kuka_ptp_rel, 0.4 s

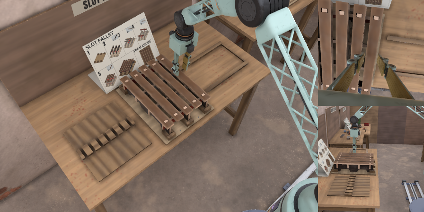R joints 9 53 83 0 44 -8, 926 -138 961, 1 0 -100, -1 -100 0, 50. Torso joints 221. Base. Camera 185 649 2171, 43 -37 -83, -64 -76 1

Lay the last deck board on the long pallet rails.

PTP_REL {A1 0.23, A2 -6.02, A3 3.20, A4 -0.02, A5 2.86, A6 -0.22}
GRIP(89.8)
